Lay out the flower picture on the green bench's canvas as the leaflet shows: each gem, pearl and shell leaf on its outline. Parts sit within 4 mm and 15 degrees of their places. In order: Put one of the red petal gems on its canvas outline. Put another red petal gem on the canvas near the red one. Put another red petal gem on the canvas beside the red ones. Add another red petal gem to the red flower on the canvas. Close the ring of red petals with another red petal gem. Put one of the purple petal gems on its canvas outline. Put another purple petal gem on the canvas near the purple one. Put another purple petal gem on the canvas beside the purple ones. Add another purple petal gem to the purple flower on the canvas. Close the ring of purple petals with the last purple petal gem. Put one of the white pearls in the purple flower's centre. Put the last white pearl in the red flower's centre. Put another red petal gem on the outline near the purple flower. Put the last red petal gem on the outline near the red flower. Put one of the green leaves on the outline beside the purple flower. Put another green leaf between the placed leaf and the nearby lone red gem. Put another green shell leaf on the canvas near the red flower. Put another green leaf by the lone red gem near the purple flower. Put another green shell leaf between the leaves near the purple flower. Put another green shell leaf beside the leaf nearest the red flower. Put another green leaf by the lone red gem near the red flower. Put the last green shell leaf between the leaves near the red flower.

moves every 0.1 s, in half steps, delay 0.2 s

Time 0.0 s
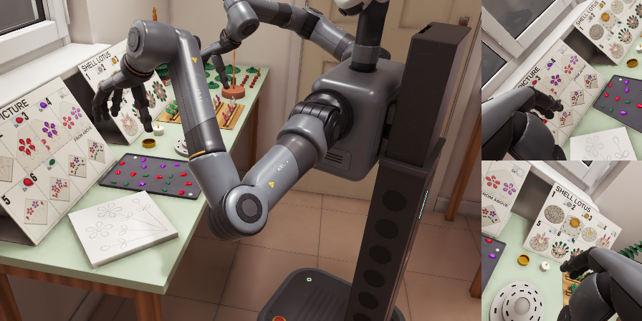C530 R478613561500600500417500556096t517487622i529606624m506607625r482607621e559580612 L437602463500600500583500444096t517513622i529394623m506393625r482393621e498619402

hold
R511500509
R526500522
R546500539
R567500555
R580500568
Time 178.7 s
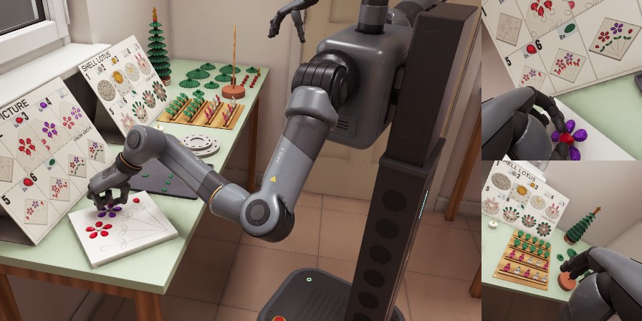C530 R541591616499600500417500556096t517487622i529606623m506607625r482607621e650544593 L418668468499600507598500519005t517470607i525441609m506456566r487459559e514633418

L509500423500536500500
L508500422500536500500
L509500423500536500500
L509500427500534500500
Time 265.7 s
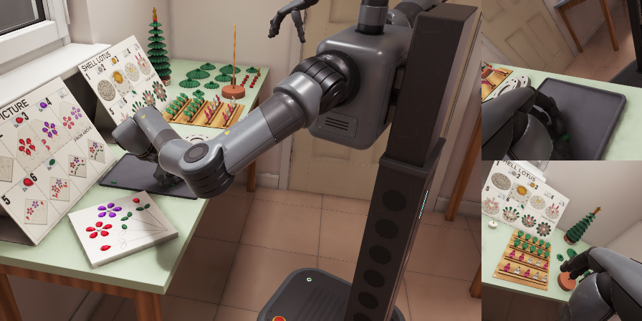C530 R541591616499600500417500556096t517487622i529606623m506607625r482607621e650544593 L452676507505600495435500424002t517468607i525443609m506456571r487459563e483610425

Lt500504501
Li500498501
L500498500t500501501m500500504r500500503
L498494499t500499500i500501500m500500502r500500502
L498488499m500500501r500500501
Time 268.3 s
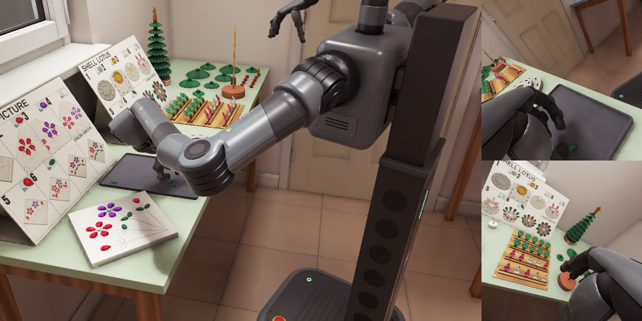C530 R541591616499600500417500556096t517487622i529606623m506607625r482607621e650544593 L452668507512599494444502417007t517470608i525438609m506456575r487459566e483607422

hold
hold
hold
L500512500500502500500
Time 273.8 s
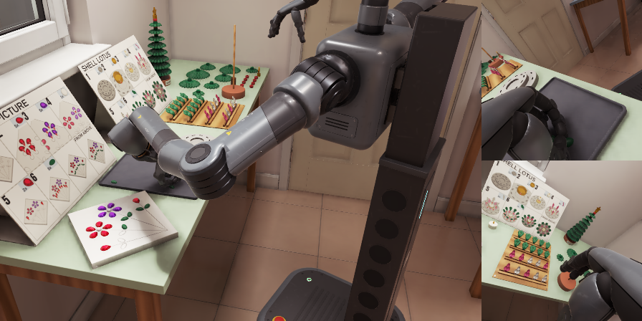C530 R541591616499600500417500556096t517487622i529606623m506607625r482607621e650544593 L452673505512599493444501417000t517461608i524448609m506456575r487459566e484609423

L500496500t500501500i500499500r500500499
L500490500t500506500i501492500m500500501r500500502
L500482500t500509501i501489500m500500503r500500503
L500478500t500507500i501490500
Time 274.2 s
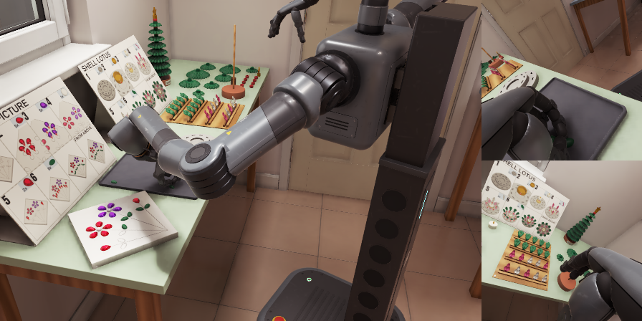C530 R541591616499600500417500556096t517487622i529606623m506607625r482607621e650544593 L452673505512599493444501417000t517462608i524449609m506456572r487459564e484609423

L500476500t500504500
L500478500
L500486500
hold
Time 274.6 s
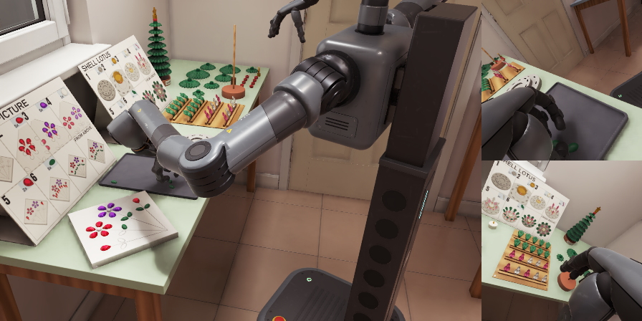C530 R541591616499600500417500556096t517487622i529606623m506607625r482607621e650544593 L452668505512599493444501417006t517469608i525438609m506456575r487459567e483607422

hold
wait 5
L500504500
L500508500
L500514500
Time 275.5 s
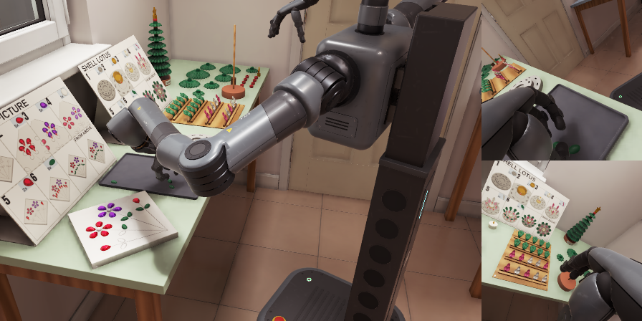C530 R541591616499600500417500556096t517487622i529606623m506607625r482607621e650544593 L452667505512599493444501417006t517470608i525437609m506456575r487459567e483607422

L500518500
L500512500
hold
hold
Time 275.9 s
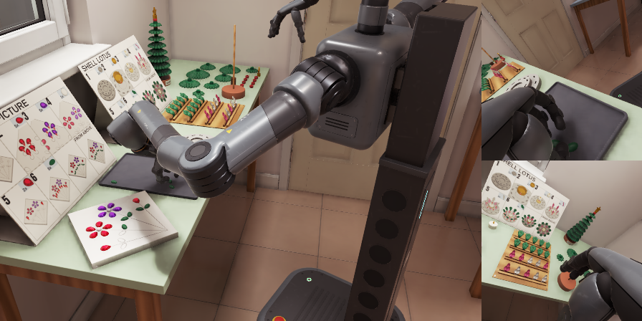C530 R541591616499600500417500556096t517487622i529606623m506607625r482607621e650544593 L452670505512599493444501417006t517470608i525437609m506456575r487459567e484608422

L499514497500496500500
L499526497500492500500
L502526497
L501518498500496500500
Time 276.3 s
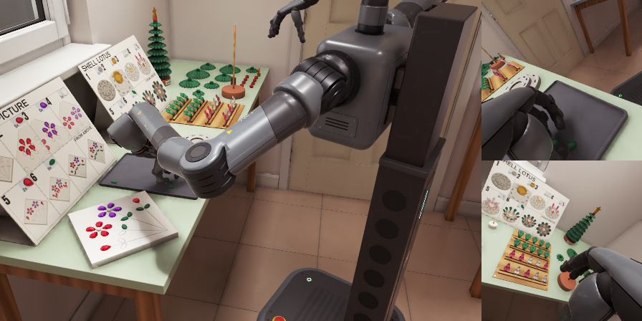C530 R541591616499600500417500556096t517487622i529606623m506607625r482607621e650544593 L452671505512599493445501416006t517470608i525437609m506456575r487459567e484608422

L500512500
L500508500
hold
hold
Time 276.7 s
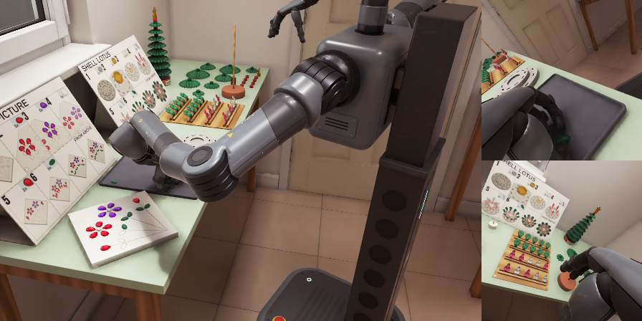C530 R541591616499600500417500556096t517487622i529606623m506607625r482607621e650544593 L452676505513599494448501414006t517470608i525437609m506456575r487459567e485610422

hold
Lt500495500i500505500
hold
Lt500495500i500505500
Li500505500
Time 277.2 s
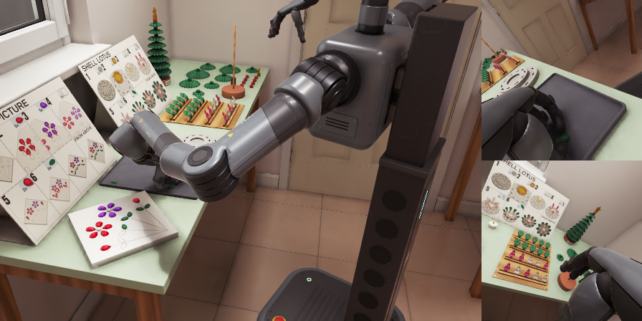C530 R541591616499600500417500556096t517487622i529606623m506607625r482607621e650544593 L452676505512599494448501414003t517468607i525440609m506456575r487459567e485610422

Li500505500
Lt500501500i500501499m500500499r500500499
Lm500500497r500500498
Lr500500497
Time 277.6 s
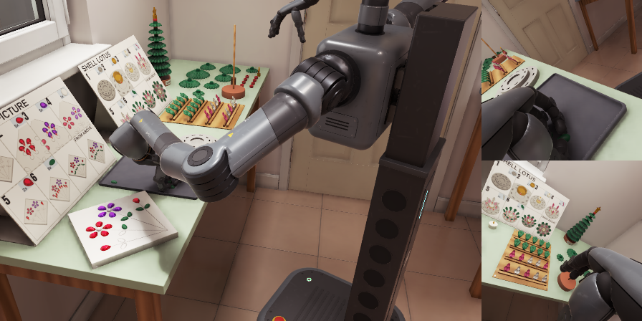C530 R541591616499600500417500556096t517487622i529606623m506607625r482607621e650544593 L452676505512599494448501414000t517466608i525443610m506456575r487459567e485610422

Lt500499500i500502499m500500497
Lm500500498r500500498
hold
L500508500m500500499
L501518498
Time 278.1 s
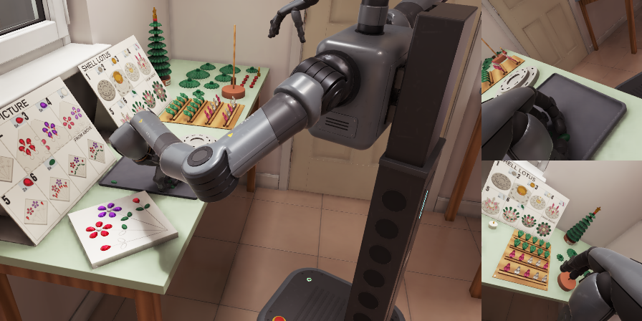C530 R541591616499600500417500556096t517487622i529606623m506607625r482607621e650544593 L452676505513599494448501414000t517466607i525443609m506456571r487459564e485610422

L500524496
L500522493
L499522490
L499522487
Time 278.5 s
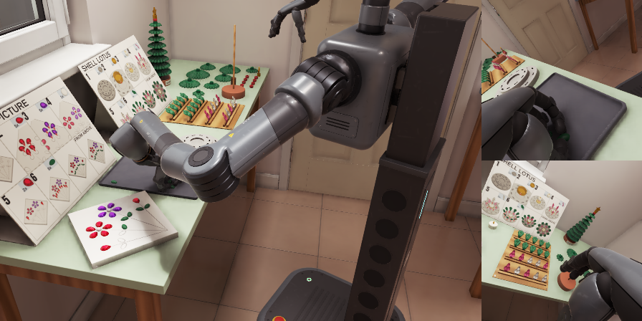C530 R542591616499600500417499556096t517487622i529606623m506607625r482607621e650544593 L452676505512599494448501414000t518466606i525443608m506456571r487459563e485611423

L497522486
L499522487
hold
hold
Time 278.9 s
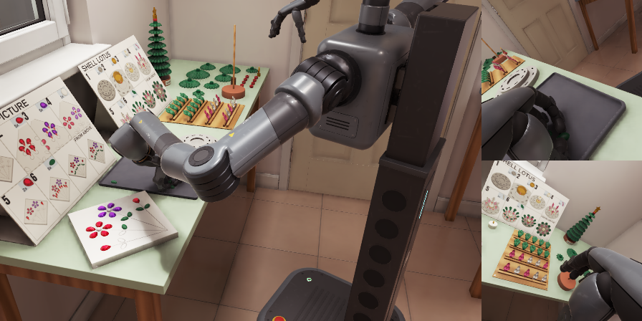C530 R542591617499600500417499556096t517487622i529606623m506607625r482607621e650544593 L451676504512599495448502414000t518465606i525442608m506456570r487459563e485610422

L500518488
L500514488
L499510490
L498506492
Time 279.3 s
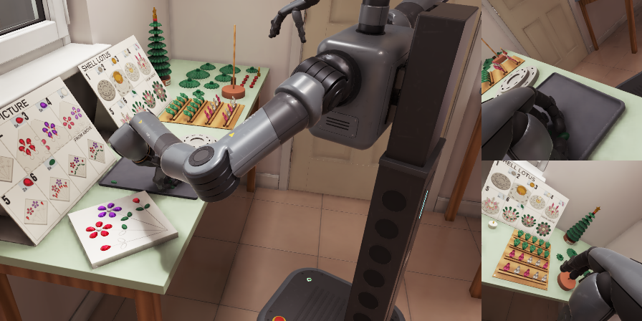C530 R542591617499600500417499556096t517487622i529606623m506607625r482607621e650544593 L451676504512599494448502414000t518465606i525441608m506456570r487459563e485610422

L500502493
L500498496
L500494496
L499492497i500503499
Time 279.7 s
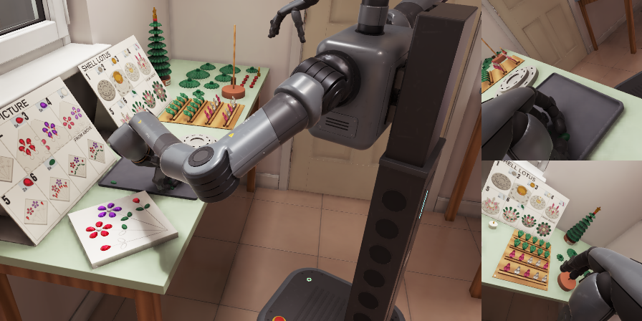C530 R541591616499600500417500556096t517487622i529606623m506607625r482607621e650544593 L451676503513599494448501414000t517465607i525442609m506456570r487459563e485610421

hold
R502500501 L501498503t500499500
Lt500498500i500501501m500500504r500500504
Lt500496500i500504501
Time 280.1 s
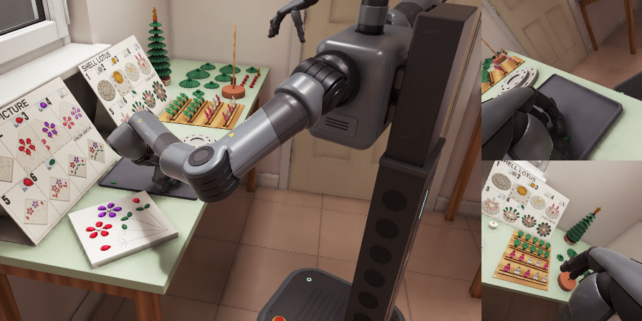C530 R541591616499600500417500556096t517487622i529606623m506607625r482607621e650544593 L451675502513599494448501414000t517465607i525445608m506456570r487459563e485609421

L500498500t500496501
R498500499 L501496498t500496500r500500501
L501496498t500496500i500499500m500500501
L500494500t500499499i500503499m500500499r500500499
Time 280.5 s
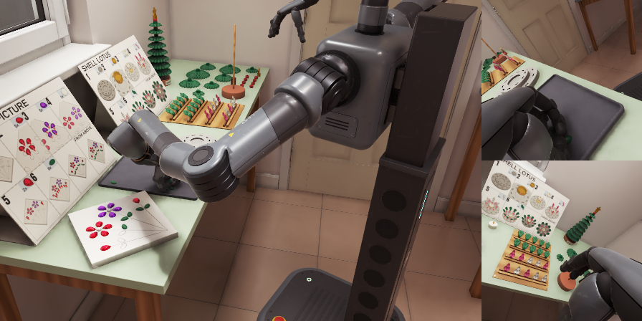C530 R541591616499600500417500556096t517487622i529606623m506607625r482607621e650544593 L451674503513599494448501414000t517462608i524449609m506456574r487459567e485609421

L500492500m500500498r500500498
Lm500500497r500500497
Lt501499499m500500497
L500500500r500500498
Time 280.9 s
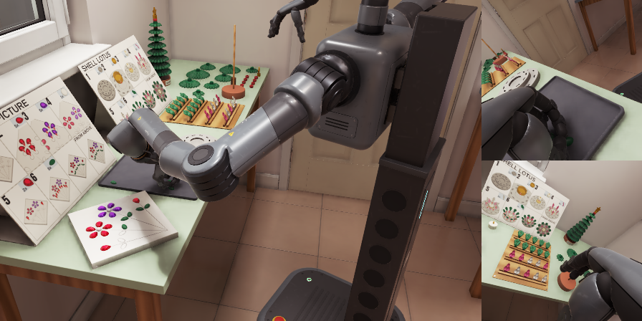C530 R541591616499600500417500556096t517487622i529606623m506607625r482607621e650544593 L451673503513599494448501414000t517461608i524450609m506456573r487459565e485609421

L494486501499486502500t500502503i500497503r500500499
L489466502498466503500t499517512i501481512m500500502r500500501
L483456501498448503500t498530515i503464515m500500504r500500503
L476458501497438505500t501530511i503468510r500500503
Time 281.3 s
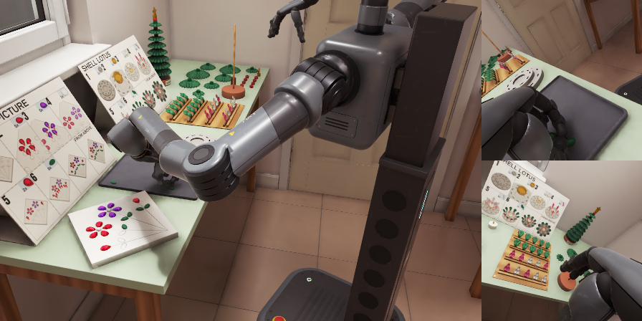C530 R541591616499600500417500556096t517487622i529606623m506607625r482607621e650544593 L450671503512599494455500411000t517463609i524448611m506456571r487459563e486608420

L469472504497434505500t501521505i502478504
L465490506497430505500t501510501r500500501
L465500506495430504500t500506500
L465502506495432504500t500503500i500499500
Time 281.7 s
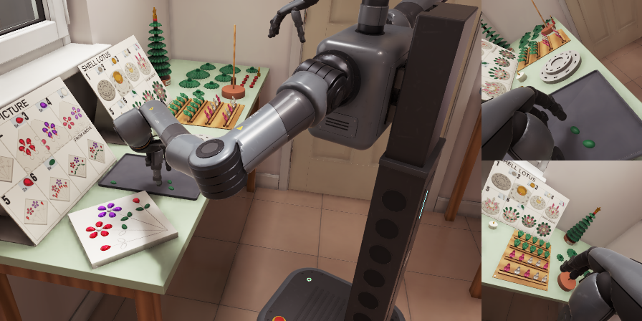C530 R541591616499600500417500556096t517487622i529606623m506607625r482607621e650544593 L444663504511599497500497400044t517495623i527411625m506456575r487460566e489601412

L462500507493430503500
L461500506494430501500
L463502505494432501500
L462502504494430501500
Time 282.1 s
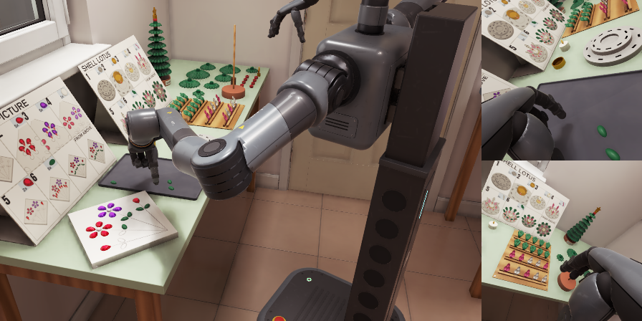C530 R541591616499600500417500556096t517487622i529606623m506607625r482607621e650544593 L437663505511599498550493413049t517499623i528409625m506456575r487460567e491600410

L462502504493430500500
L461502506491430499500
L461502506491430499500
L462502504492430497500
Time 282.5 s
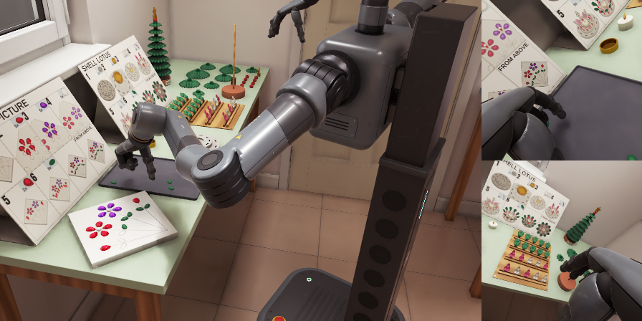C530 R541591616499600500417500556096t517487622i529606623m506607625r482607621e650544593 L429663506512599500586490449049t517499623i528409625m506456575r487460567e490608414

L465502503493432496500
L466502504493432496500
L472502503495438497500
L481506504495450497500
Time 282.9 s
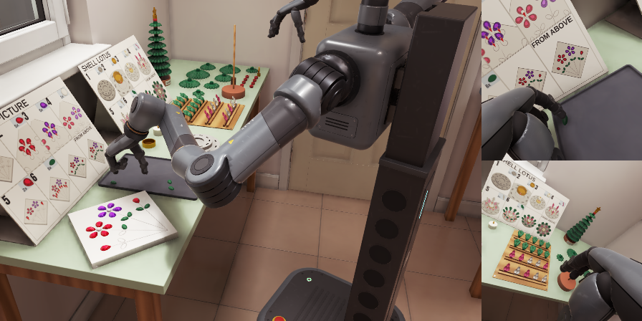C530 R541591616499600500417500556096t517487622i529606623m506607625r482607621e650544593 L421663507514599502599486499049t517499623i528409625m506456575r487460567e486616425

L489506502497470498500
hold
hold
L500510500500500500500
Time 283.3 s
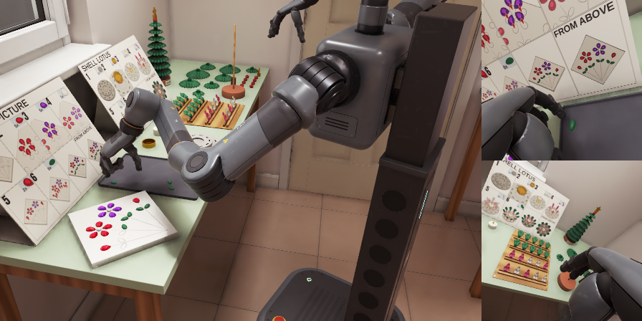C530 R541591616499600500417500556096t517487622i529606623m506607625r482607621e650544593 L417664507515599505594484529049t517499623i528409625m506456575r487460567e483620436

L500520500
L500520500
L500516500
L501510498
